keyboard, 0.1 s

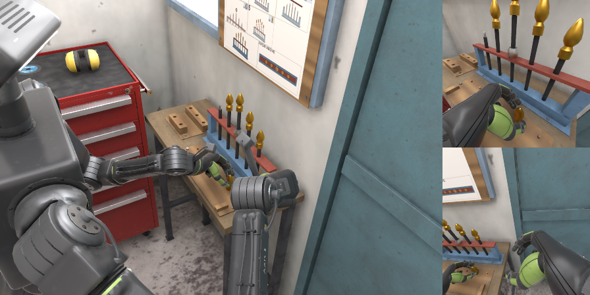R 114 579 610, -22 74 64, 95 0 32, 40, tips 15 19 124, 24 75 125, 6 74 125, -10 40 66, -22 39 60. L 33 770 836, 63 77 -8, -13 0 -99, 33, tips 15 -23 124, 24 -71 125, 7 -71 125, -10 -40 66, -21 -39 59. Base. Camera 818, 1 61 79, 100 -1 0

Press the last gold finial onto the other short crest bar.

-
